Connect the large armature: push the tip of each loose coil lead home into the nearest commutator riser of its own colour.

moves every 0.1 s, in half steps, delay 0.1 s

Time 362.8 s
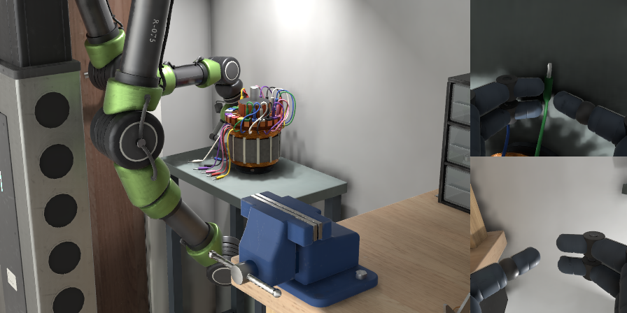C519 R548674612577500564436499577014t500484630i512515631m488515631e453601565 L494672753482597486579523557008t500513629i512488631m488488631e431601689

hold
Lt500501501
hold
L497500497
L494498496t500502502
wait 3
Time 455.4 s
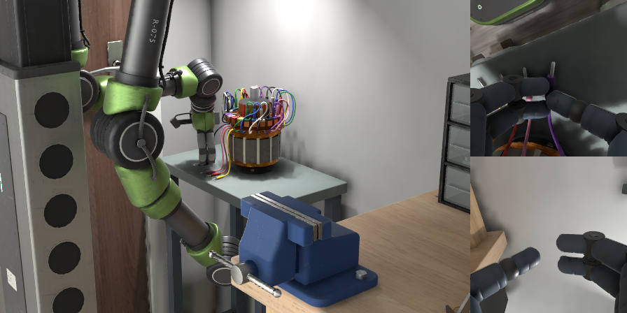C519 R548674612577500564436499577014t500484630i512515631m488515631e453601565 L480669722505598482485519597000t500507629i512492632m488495630e408605667

L491478486519484481500
L486466477531476468500
L482456473537474459500
L482450474537474455500t500486490i500514491m500510493
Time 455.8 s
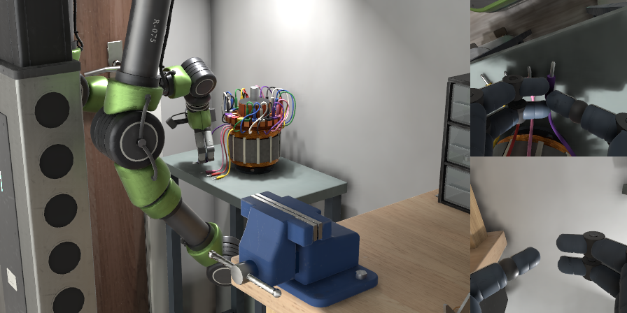C519 R548674612577500564436499577014t500484630i512515631m488515631e453602565 L479666720515599491479512597000t500507629i512492632m488495630e401605662

L485442476536476453500t500485488i500515490m500511492
L491436480536478451500
L495430485534482447500t500484488m500512492
L499424492532486446500t500484487i500516489
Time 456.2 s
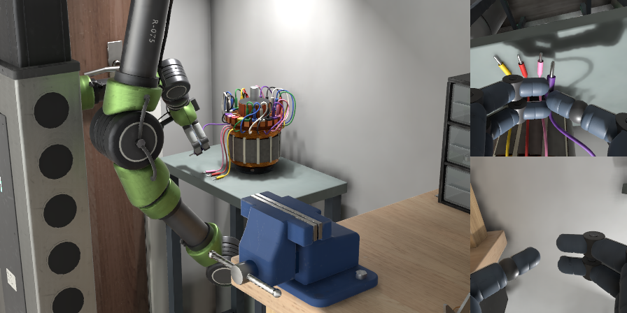C519 R548673612577500564436499577014t500484630i512515631m488515631e453602565 L477657716540590516466498594000t500507629i512492632m488495630e382600656

L502420495531488444500t500483487m500512491
L511420500529490443500
L520422503529492443500
L531428508528494441500t500482486i500517489m500513491
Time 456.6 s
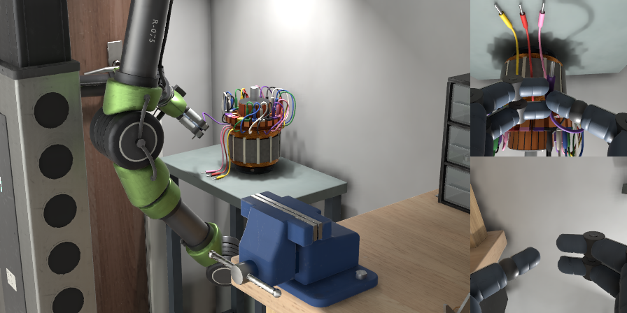C519 R548673612577500564436499577014t500484630i512515631m488515631e453602565 L477644716561571534458493590000t500507629i512492632m488496630e368594656

L540436511528494441500
L543448514526496442500
L547458513522498443500
L548472515521500446500
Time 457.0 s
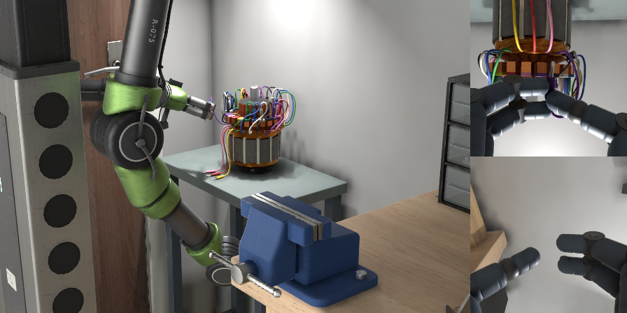C519 R548673612577500564436500577014t500484630i512515631m488515631e453602565 L484630718581536547452495587000t500507629i512492632m488496630e365593659

L552486515521502446500
L545496512517502453500
L528498507
hold
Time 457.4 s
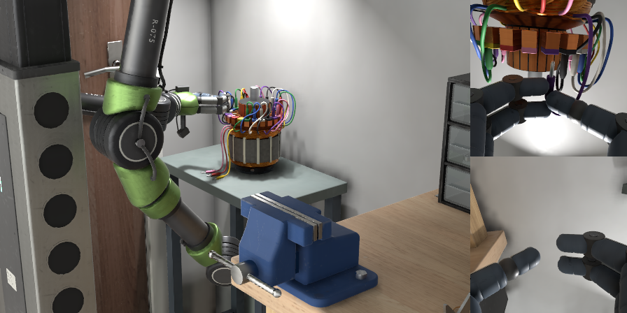C519 R548673612577500564436499577014t500484630i512515631m488515631e453602565 L493626721587503549451499587000t500507629i512492632m488496630e373597660

hold
hold
L500502500501500497500
L502506499503500497500
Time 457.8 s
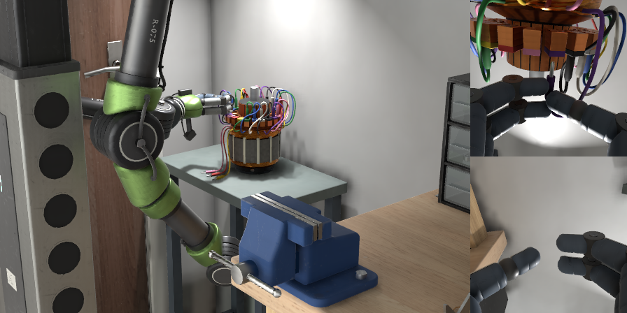C519 R548673612577500564436499577014t500484630i512515631m488515631e453601565 L494626721587498548452501587000t500507629i512492632m488496630e375598660

hold
L502504499
L500504500
L500508500
